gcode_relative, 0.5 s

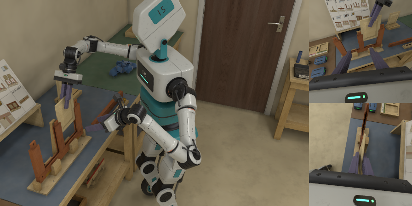R 564 -31 310, 32 34 -88, 73 -69 0, 12. L 480 222 352, 49 -69 -53, -82 -58 0, 66. Base. Camera 715 1294 1194, -36 -74 -56, -91 42 2

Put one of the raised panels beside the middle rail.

T1 G91 G1 X0.4 Y-0.7 Z-51.3 A0.0 B0.0 C0.0 S0.0
